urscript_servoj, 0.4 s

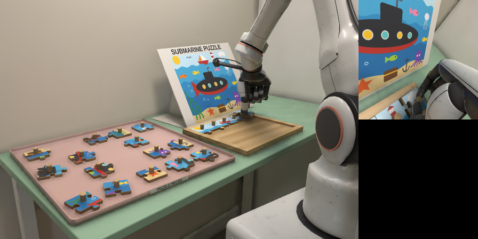R joints 25 24 105 -55 26 63, 644 -319 30, 4 -2 -100, 60 -80 4, 0, tips 24 51 154, 26 80 156, 9 64 89, -14 60 80, -31 60 72. Torso joints 372. Base. Camera -204 538 374, 80 -53 -30, -55 -83 -1
servoj([0.4328, 0.4142, 1.8289, -0.9672, 0.4526, 1.1006])
rq_move(255)
set_thumb([0.024, 0.051, 0.154])
set_index([0.026, 0.080, 0.156])
set_middle([0.009, 0.064, 0.089])
set_ring([-0.014, 0.060, 0.080])
set_little([-0.031, 0.060, 0.072])
set_torso([0.372])
set_base([0.000, 0.000, 0.0000])

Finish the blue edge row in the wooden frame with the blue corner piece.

servoj([0.4245, 0.4234, 1.8148, -0.9701, 0.4806, 1.0931])
set_thumb([0.025, 0.055, 0.152])
set_index([0.026, 0.075, 0.154])
set_ring([-0.015, 0.060, 0.080])
set_little([-0.030, 0.059, 0.072])
set_base([0.000, 0.000, 0.0001])
